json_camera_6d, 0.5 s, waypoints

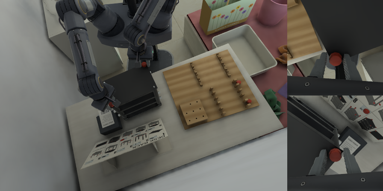R -152 41 868, 17 35 92, -45 86 -24, 34. L 2 -157 915, 16 34 93, -98 -5 19, 33. Base. Camera 1092, -17 -34 -93
{"right": {"position": [-0.152, 0.041, 0.868], "rotation": [0.877, 0.376, -0.300, -0.451, 0.859, -0.241], "gripper": 0.034}, "left": {"position": [0.002, -0.157, 0.915], "rotation": [-0.111, 0.938, -0.328, -0.980, -0.049, 0.192], "gripper": 0.033}, "base": [0.000, 0.000, 0.000]}

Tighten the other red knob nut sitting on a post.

{"right": {"position": [-0.153, 0.041, 0.869], "rotation": [0.720, -0.683, 0.123, 0.674, 0.646, -0.359], "gripper": 0.034}, "left": {"position": [0.002, -0.158, 0.915], "rotation": [0.881, 0.370, -0.294, -0.443, 0.863, -0.241], "gripper": 0.033}, "base": [0.000, 0.000, 0.000]}
